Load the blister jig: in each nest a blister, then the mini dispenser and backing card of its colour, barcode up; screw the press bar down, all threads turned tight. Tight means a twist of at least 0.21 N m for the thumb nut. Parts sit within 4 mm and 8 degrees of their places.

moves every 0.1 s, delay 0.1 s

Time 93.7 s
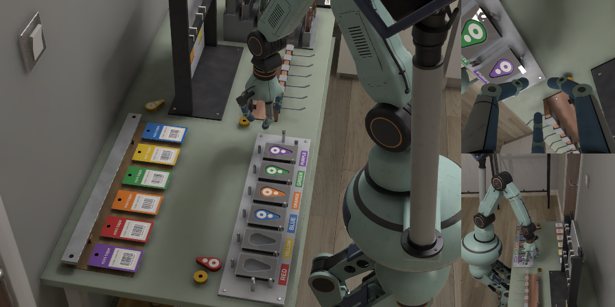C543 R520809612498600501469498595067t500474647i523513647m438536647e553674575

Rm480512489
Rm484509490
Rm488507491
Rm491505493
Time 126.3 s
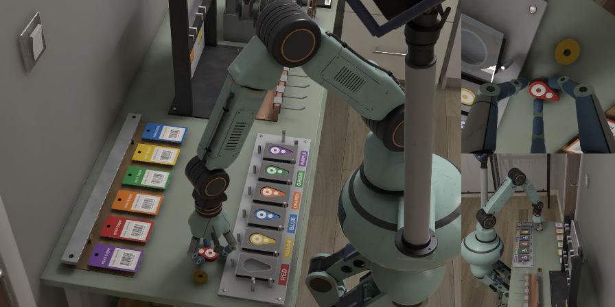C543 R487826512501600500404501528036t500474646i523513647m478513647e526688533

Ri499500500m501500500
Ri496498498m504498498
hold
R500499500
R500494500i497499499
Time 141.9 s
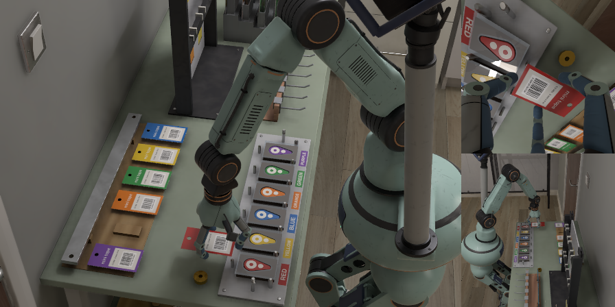C543 R494814509500600500402500519076t500454647i540523647m460523647e536680535

R548501481
R541502483
R532504487
R519506492
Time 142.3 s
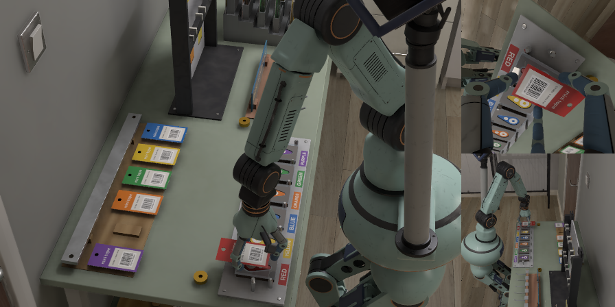C543 R513814501500600500402500519076t500454647i540523647m460523647e543675531

R509507497
R502505499
hold
hold
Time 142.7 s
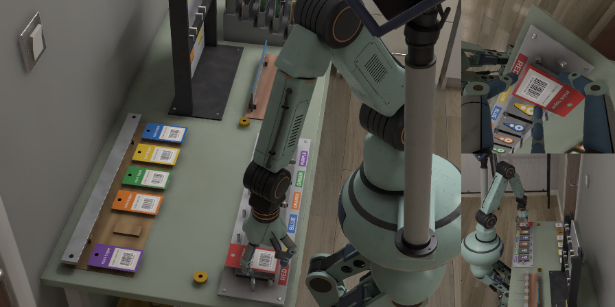C543 R517816500500600500402500519076t500454647i540523647m460523647e544676529

R500500500
hold
hold
R499504500500500498500
R499507500500501497500
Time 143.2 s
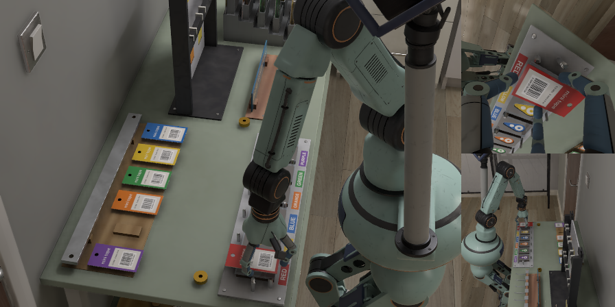C543 R517816500501600500402501520076t500454647i540523647m460523647e543676529

R499509500500501497500
R499507500
R500504501
hold
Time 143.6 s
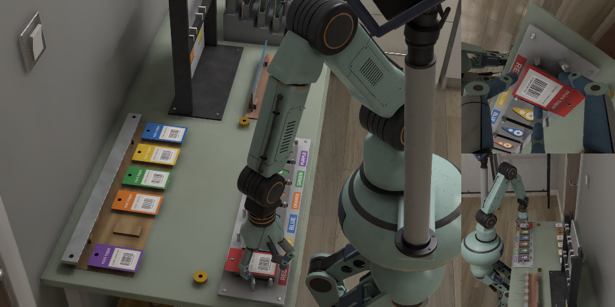C543 R516820500504600500402504520076t500454647i540523647m460523647e540678528

hold
hold
hold
Rt500499500i500500499m500500499
Rt500497500i502501500m498502500
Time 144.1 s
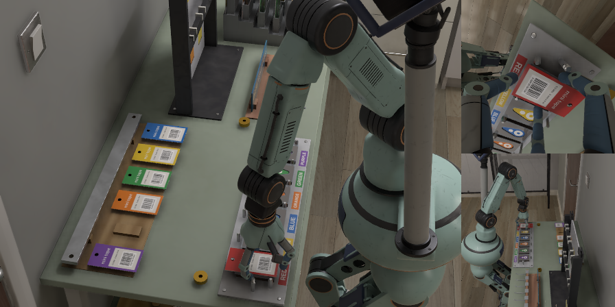C543 R516820500504600500402504520076t500454647i540523647m460523647e540678528

Rt500495500i504502500m496503500
hold
hold
R500499500i501501500
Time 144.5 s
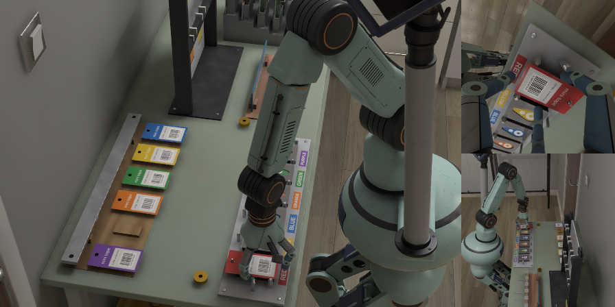C543 R516820500504600500402504520084t500450647i543525647m457525647e540678528

R498494500
R493489500
R478490502
R462493504
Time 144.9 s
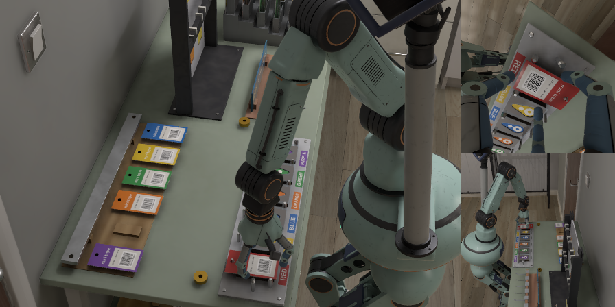C543 R514817500504600500402504520085t500449647i544525647m457525647e541677529

R451497506500500501500
R447499506
R445499506
R444500506500500501500
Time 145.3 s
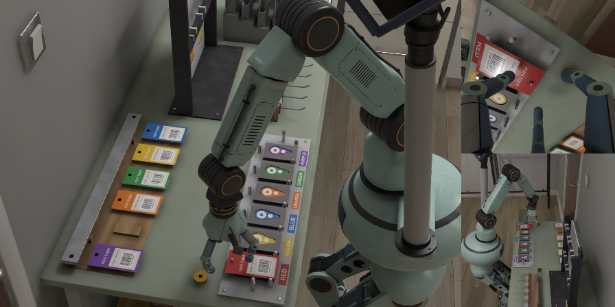C543 R493815502504600500402504520085t500449647i544525647m457525647e535681531

R444500506500499502500
R444500506
R445500506
R445501506501500502500
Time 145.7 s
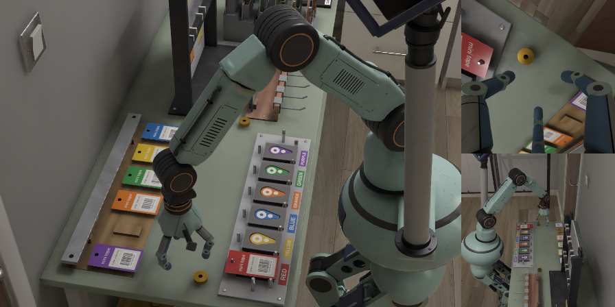C543 R469815505503600499402503520085t500449647i544525647m457525647e525690531

R445501506
R447502505500500502500
R453506505
R463510504
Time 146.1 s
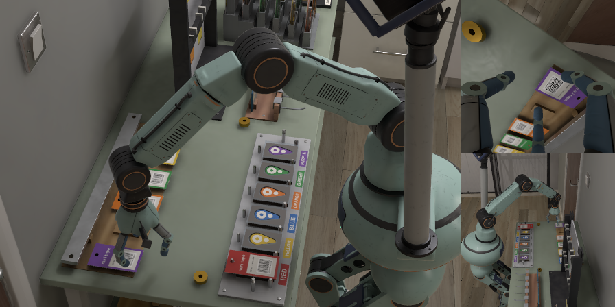C543 R445816507501600500402501519085t500449647i544525647m457525647e514703531

R478511502
R491510501
R499506500
hold
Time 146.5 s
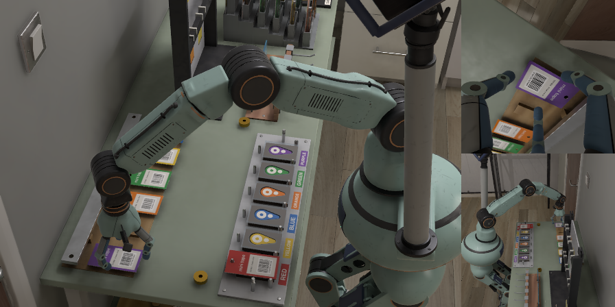C543 R437821508501600500402501519085t500449647i544525647m457525647e508713531

hold
hold
hold
R500506500
R499511499
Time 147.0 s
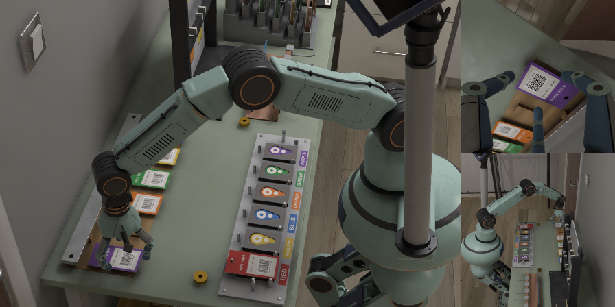C543 R437821508501600500402501519085t500449647i544525647m457525647e508713531

R499512499
R500510500
R500506501
R500502500
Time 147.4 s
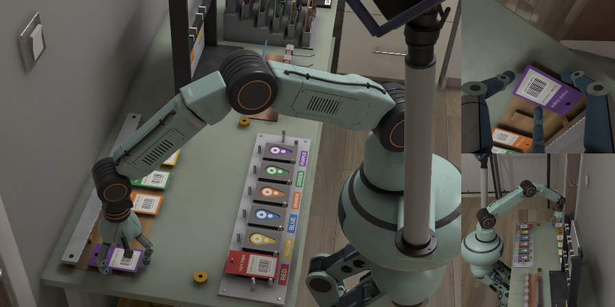C543 R437826508501600500402501519085t500449647i544525647m457525647e507715530

hold
hold
Rt500505500i496497500m504497500
hold
Rt500505500i496498500m504497500
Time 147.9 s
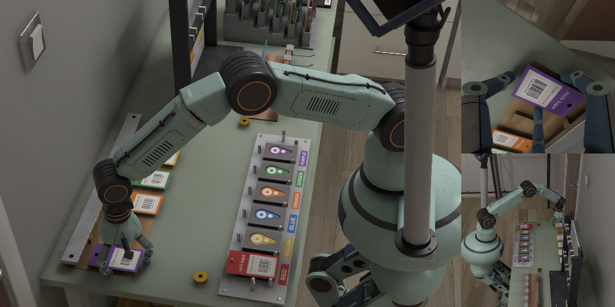C543 R437826508501600500402501519081t500452647i542524647m458524647e506716530

Rt500501500m502499500
Rt500501500
Rt500501500i498499500m502499500
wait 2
R500499500
R500493500
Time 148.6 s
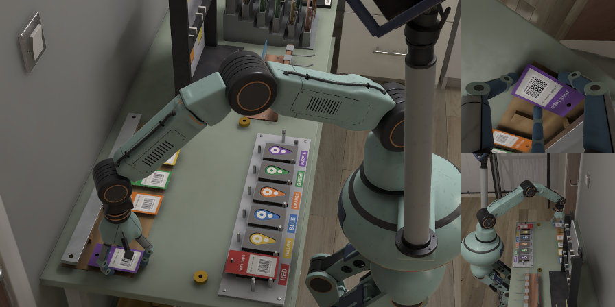C543 R437826508501600500402501519075t500455647i540522647m460522647e506716530

R502486501
R508477507
R517471515
R528478525
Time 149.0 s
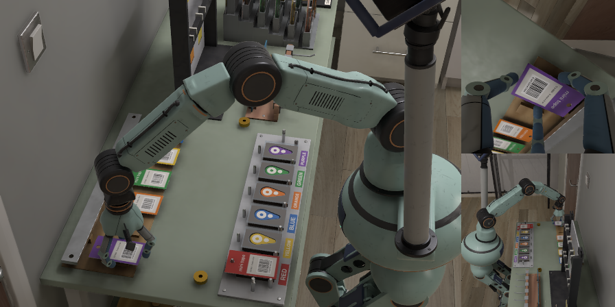C543 R441817511500600500402500519075t500455647i540522647m460522647e511707533

R536488532
R540495536
R541498536
R541500537
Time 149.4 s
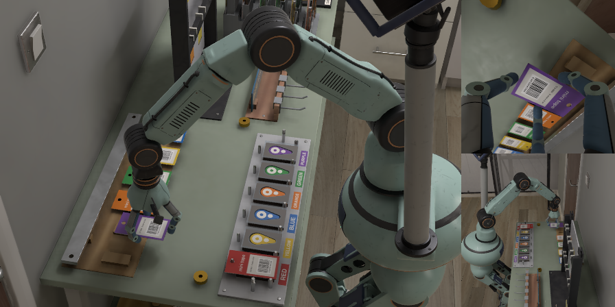C543 R457814526500600499402500519075t500455647i540522647m460522647e520692541

R541500537
R541500536
R540500536
R540500536
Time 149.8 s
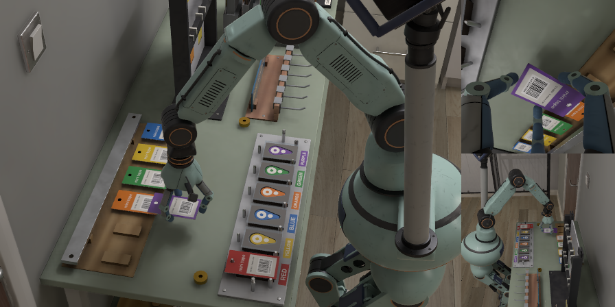C543 R475814542500600499402500519075t500455647i540522647m460522647e529683549

R540500535
R540500535
R541500536
R540500536
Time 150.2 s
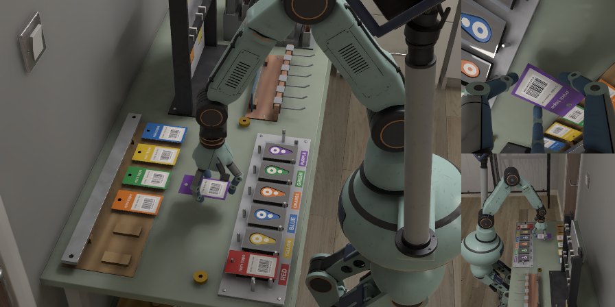C543 R490813555500600499402500519075t500455647i540522647m460522647e536678554

R540500536
R540500536
R541500537
R541500537
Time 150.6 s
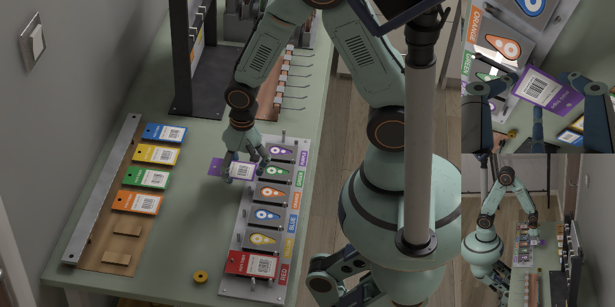C543 R508813571500600499402500520075t500455647i540522647m460522647e545673560

R540499536
R540500536
R539501535
R535502531
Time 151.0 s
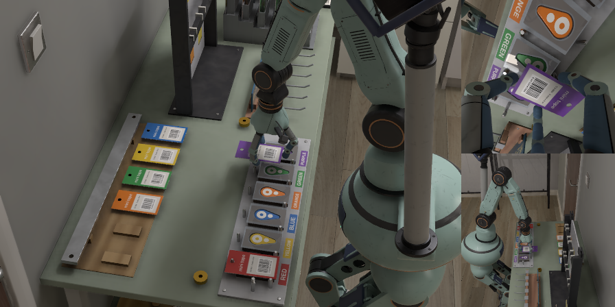C543 R525813586500600499402500520075t500455647i540522647m460522647e552670566

R527504525
R517507516
R507508507
R502505502
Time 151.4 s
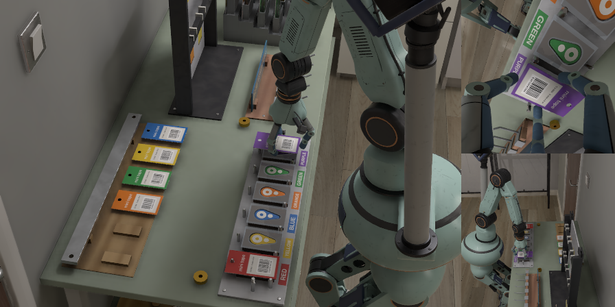C543 R535815595500600499402500520075t500455647i540522647m460522647e555670571

hold
hold
hold
hold
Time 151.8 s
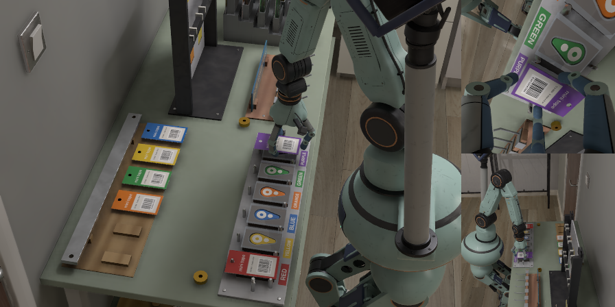C543 R536816595500600499402501520075t500455647i540522647m460522647e554671572

R499505500501499500500
R499510501
R499511501500499500500
R499509501
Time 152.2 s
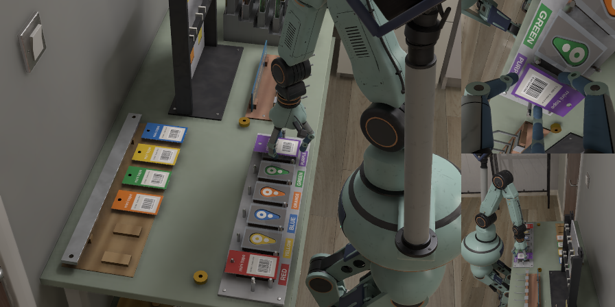C543 R535819595501600500402501519075t500455647i540522647m460522647e552672574

R500506500
hold
hold
hold
Ri499500500m501500500
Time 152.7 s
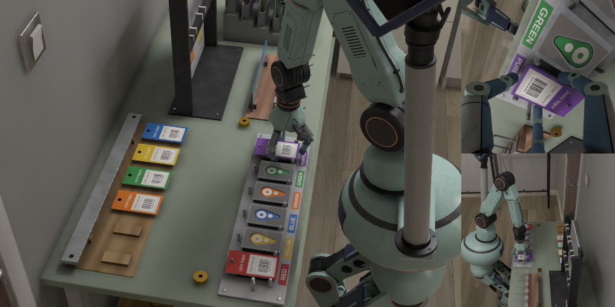C543 R535821595500600500402500518075t500455647i540522647m460522647e549674576

Rt500498500i501501500m499501500
Rt500496500i502502500m497502500
Rt500496500i503502500m497502500
Rt500497500i503502500m498502500
Ri503502500
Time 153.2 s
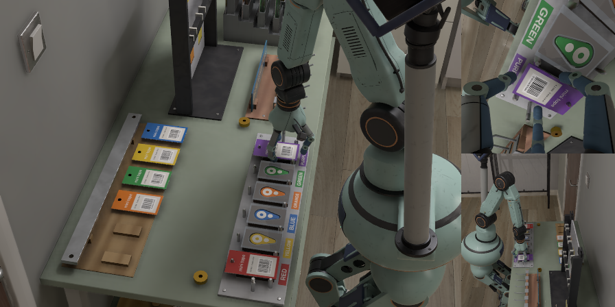C543 R535821596500600500402500518080t500452647i541524647m458524647e549674576

R500497500i503502500
R500493500i504502500
R500487500i502501500
R500479500i500499500
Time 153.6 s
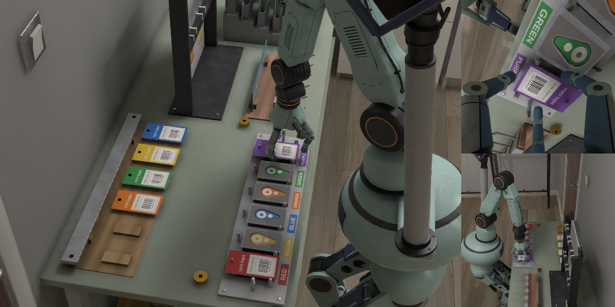C543 R535819596500600500402500518083t500451647i544526647m458525647e551673574

R500471500i499499500
R500467500
R500471499
R500479500500500500500
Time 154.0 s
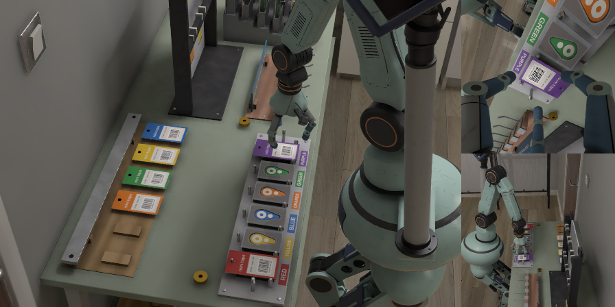C543 R535806596500600500402500518083t500451647i543525647m458525647e561667566

R500488500
hold
hold
hold
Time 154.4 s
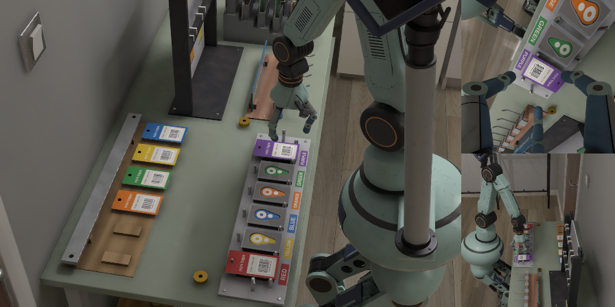C543 R535802595500600500402500518083t500451647i543525647m458525647e566665561

B498502500
B491509500
B483518501
B476524501
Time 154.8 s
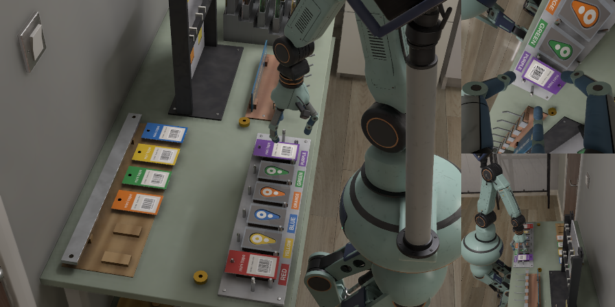C543 R537802593500600500402501518083t500451647i543525647m458525647e567665559

B473526501
B475525501
B481519501
B490510501
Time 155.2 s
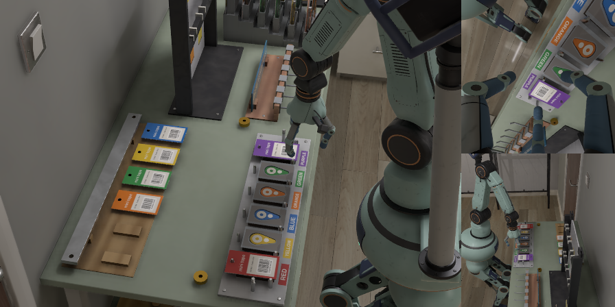C543 R546802578500600500402500518083t500451647i543525647m458525647e577665545

hold
hold
hold
hold
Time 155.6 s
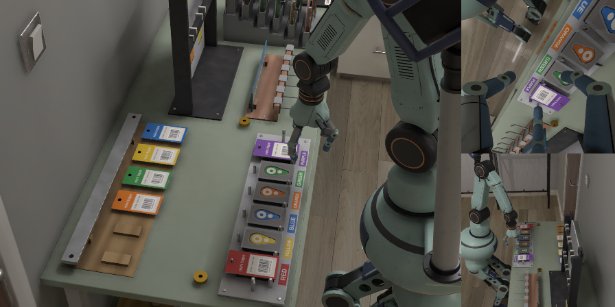C543 R546802578500600500402500518083t500451647i543525647m458525647e577665544

hold
hold
hold
hold
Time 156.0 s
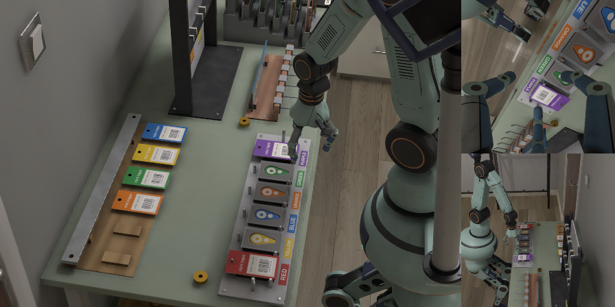C543 R546802578500600500402500518083t500451647i543525647m458525647e577665544

hold
hold
R494500503t500499500i501500500m499501500
R486501506
R475501511
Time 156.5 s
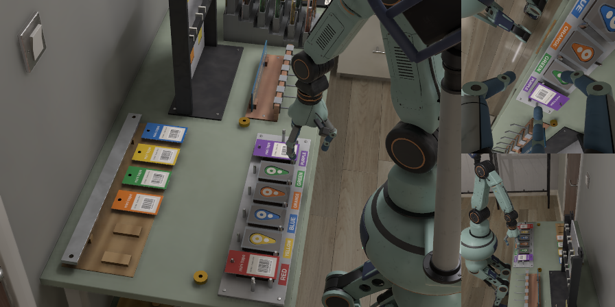C543 R545802579500600500402500518084t500450647i543525647m457525647e577665544

R465501516m499500500
R456502520
R451503522
R449503523
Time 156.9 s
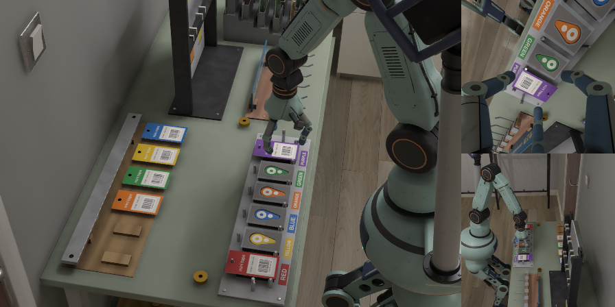C543 R528802586501600500402501518085t500450647i544525647m457525647e568669550

R449502523500501501500
R450502523
R450502523
R450502522
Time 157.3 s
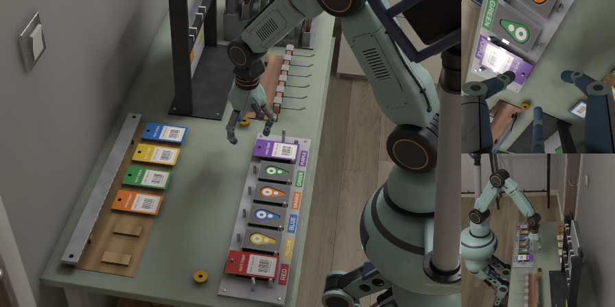C543 R506804596501600500402501518085t500450647i544525647m456525647e555677558

R451502523
R450502523500501501500
R450502523
R450503523
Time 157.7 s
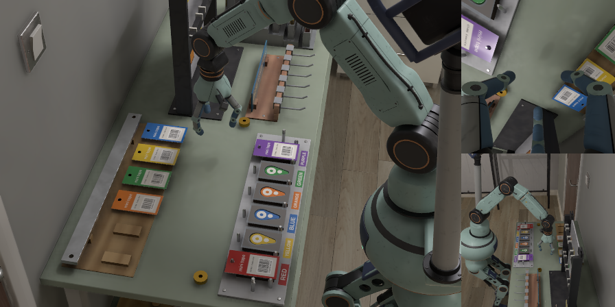C543 R482805607501600499402501519085t500450647i544525647m456525647e540692567

R451505522
R454514521
R460524518
R474530512
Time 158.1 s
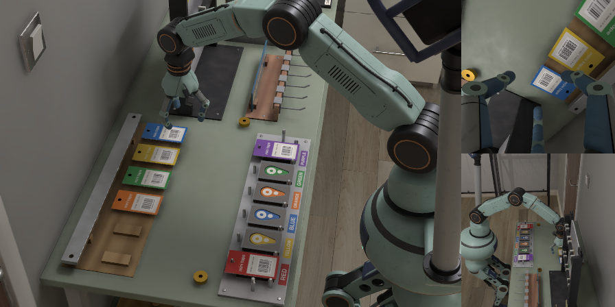C543 R464809615501600499402501519085t500450647i544525647m456525647e531706572

R487531506500501501500
R495522502
R498513501
hold
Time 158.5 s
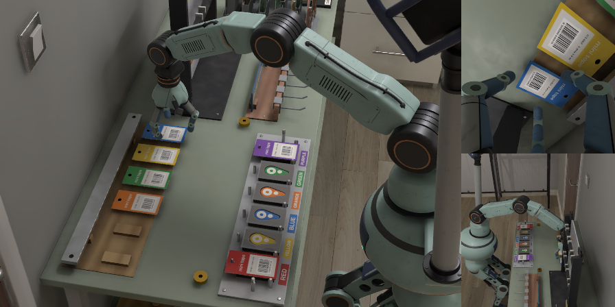C543 R459821618500600499402501520085t500450647i544525647m456525647e525720576

R500502500
hold
hold
hold
R500505500501500500500
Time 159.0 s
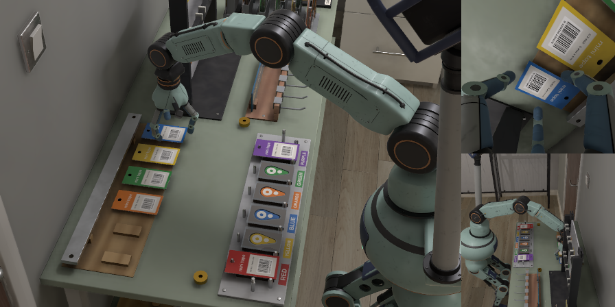C543 R459821618500600499402500520085t500450647i544525647m456525647e525720576

R500510500
R500512499
R501510500
R501506500
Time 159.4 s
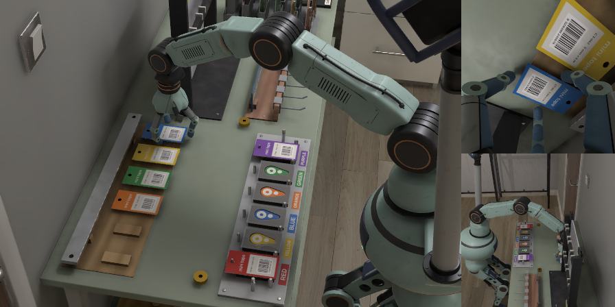C543 R459825617500600500402500520085t500450647i544525647m456525647e524722576

hold
hold
Rt500505500i495498500m504498500
hold
Rt500505500m504498500
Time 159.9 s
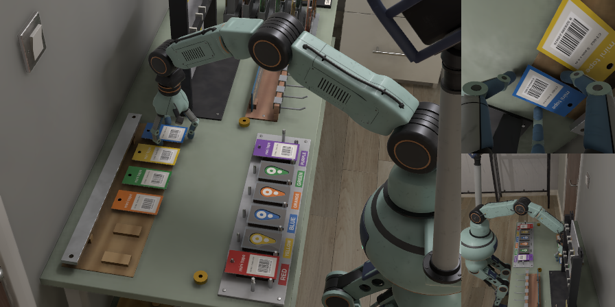C543 R459826618500600500402500520080t500452647i542524647m458524647e524723576

Rt500501500
Rt500501500
Rt500501500i498499500m502499500
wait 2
R500499500
R500494500
R501487499
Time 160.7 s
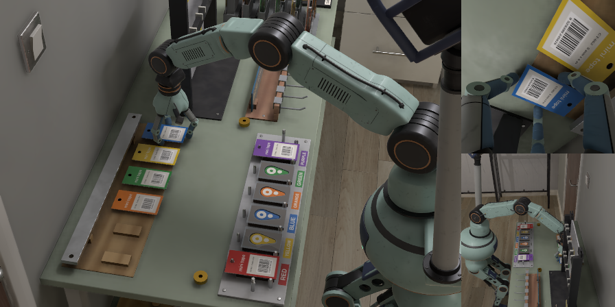C543 R459826618500600500402500520074t500456647i540522647m460523647e524722576

R505479494
R511473486
R521477475
R529486465
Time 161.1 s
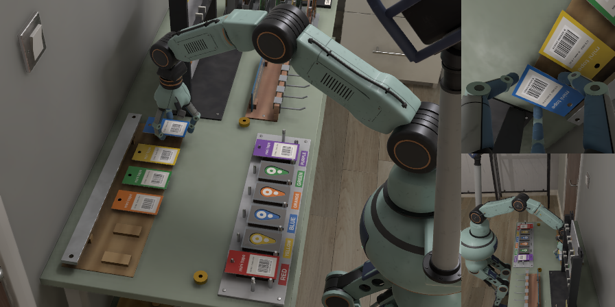C543 R461818615500600500402500520074t500456647i539522647m460523647e527714574

R533494460
R533498458
R534500459
R534500458
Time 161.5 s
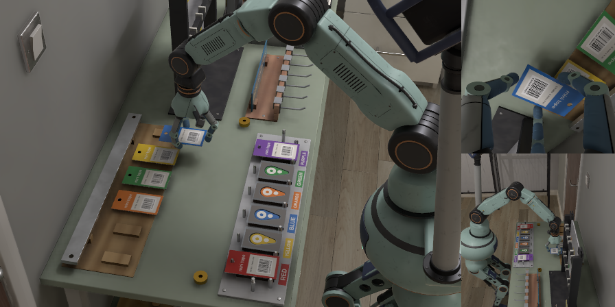C543 R475814599499600500402499520074t500456647i540522647m460523647e534697564

R534500459
R534500459
R534500459
R533500459
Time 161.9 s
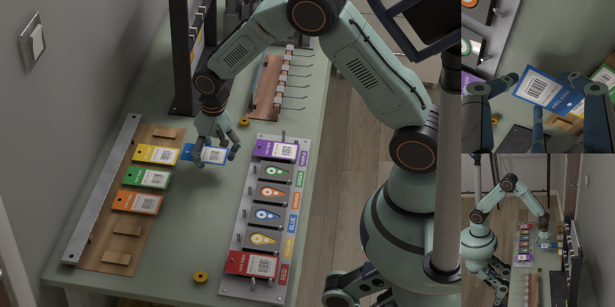C543 R491814578500600501402499520074t500456647i540522647m460523647e544683553

R533500459
R534500459
R534500459499500499500
R533500459
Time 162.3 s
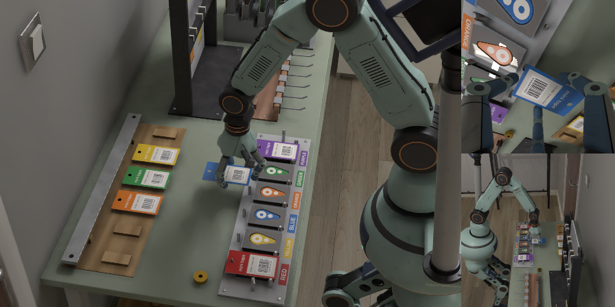C543 R504813562500600501402500520074t500456647i540522647m460523647e550677547

R533501459
R532501460
R527503467
R520504476
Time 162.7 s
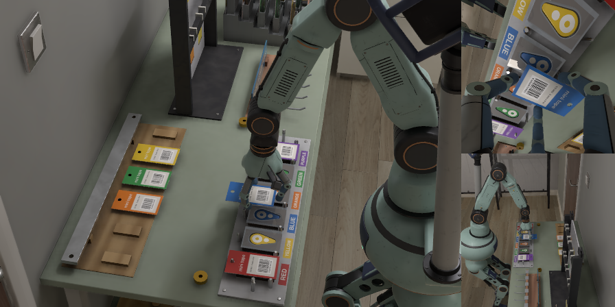C543 R519814545500600501402500520074t500456647i539522647m460523647e557672540

R511506486
R504507494
hold
R500502500
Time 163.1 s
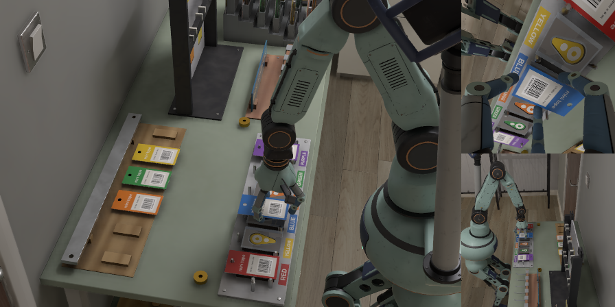C543 R524816538500600500402500520074t500456647i539522647m460523647e557672537

hold
hold
hold
hold
R499503500
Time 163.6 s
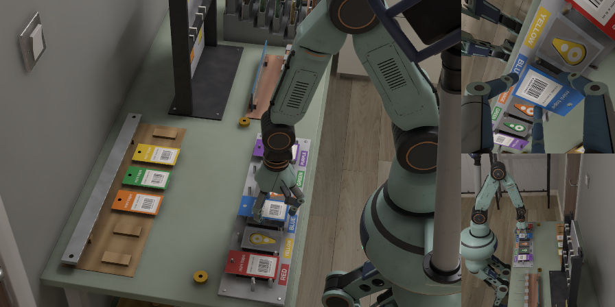C543 R524816538501600500402501520074t500456647i539522647m460523647e556673537

R499507500500500499500
R499508500
R499507500
R500504500
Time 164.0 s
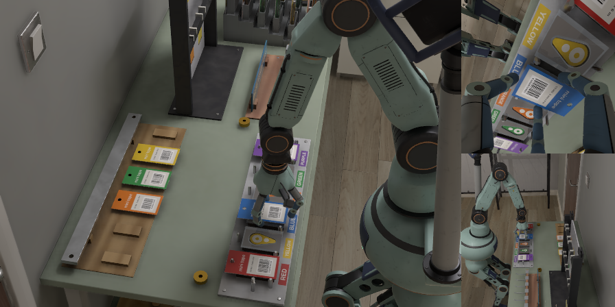C543 R524819538502600500402502520074t500456647i539522647m460523647e553674538

hold
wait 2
Rt500498500i500501500m500501500
Rt500495500i503502500m497502500
Rt500494500i504503500m496503500
